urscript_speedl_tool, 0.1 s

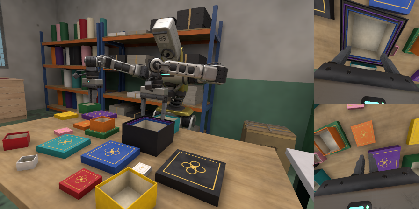R -347 160 845, 0 100 -1, -88 0 48, 14. L -9 172 653, -1 100 1, -88 -1 47, 87. Base. Camera 1097, 1 19 98, 100 -5 0

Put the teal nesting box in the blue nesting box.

speedl(in_tool([0.000, 0.000, 0.000, 0.00, 0.00, 0.00]), a=5) # right
rq_move(224) # right
speedl(in_tool([-0.222, 0.016, 0.014, 0.00, 0.00, 0.00]), a=5) # left
rq_move(67) # left
set_base([0.000, 0.000, 0.00])
